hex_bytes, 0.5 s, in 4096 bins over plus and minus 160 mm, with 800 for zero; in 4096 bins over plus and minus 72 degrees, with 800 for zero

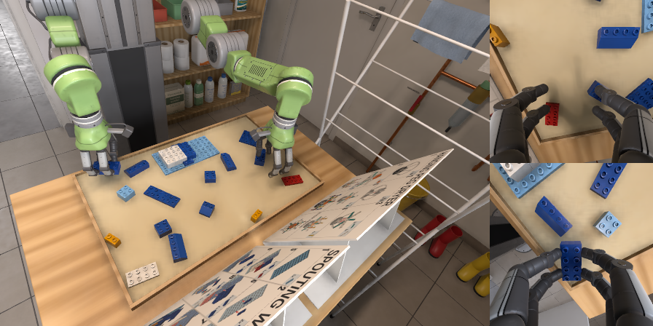R -297 549 471, 0 100 0, 13 0 -99, 25, tips 18 -21 146, 18 21 146, -18 20 146, -18 -21 146. L 157 538 537, -1 100 1, -39 -1 92, 70, tips 19 43 147, 18 -43 147, -18 -43 146, -18 43 146. Base. Camera 1448, 11 71 69, 99 -15 0

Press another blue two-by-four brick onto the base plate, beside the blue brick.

D7A57C7537FD7FA68DEB280080080080080080080080080080080F7F24C561E84D80780988271E800800800800800800800800800800800800800800800
